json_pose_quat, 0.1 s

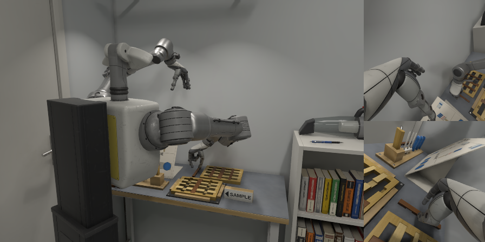R 625 90 49, 1 0 -100, -38 92 -1, 13, tips 15 30 134, 17 71 136, 7 47 81, -11 44 71. L 570 154 501, 0 0 -100, -100 0 0, 104, tips 9 10 133, 25 -112 135, 6 -113 135, -11 -113 131. Base. Camera -499 -770 602, 74 64 -20, 65 -76 -1
{"right": {"position": [0.625, 0.090, 0.049], "rotation": [0.002, -0.195, 0.981, -0.003], "gripper": 0.013, "thumb": [0.015, 0.030, 0.134], "index": [0.017, 0.071, 0.136], "middle": [0.007, 0.047, 0.081], "ring": [-0.011, 0.044, 0.071]}, "left": {"position": [0.570, 0.154, 0.501], "rotation": [0.000, 0.707, -0.707, -0.001], "gripper": 0.104, "thumb": [0.009, 0.010, 0.133], "index": [0.025, -0.112, 0.135], "middle": [0.006, -0.113, 0.135], "ring": [-0.011, -0.113, 0.131]}, "base": [0.000, 0.000, 0.000]}

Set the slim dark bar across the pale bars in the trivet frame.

{"right": {"position": [0.626, 0.090, 0.041], "thumb": [0.015, 0.031, 0.134], "index": [0.016, 0.071, 0.136]}, "left": {"position": [0.571, 0.154, 0.501]}}
